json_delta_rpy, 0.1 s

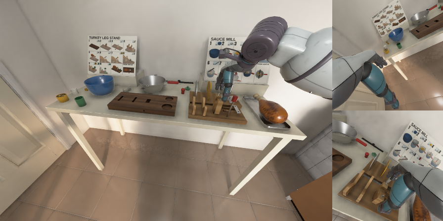R 753 -274 147, 0 0 -100, 98 -19 0, 96, tips 21 0 154, 33 116 155, 9 117 154. L 469 690 238, 0 0 -100, -100 0 0, 119, tips 21 14 152, 30 -130 154, 6 -130 154. Base. Head 0 36. Camera 265 0 395, 80 0 -59, 0 -100 0

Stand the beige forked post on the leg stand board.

{"right": {"position": {"x": 1.0, "y": 1.0, "z": -9.0}}}
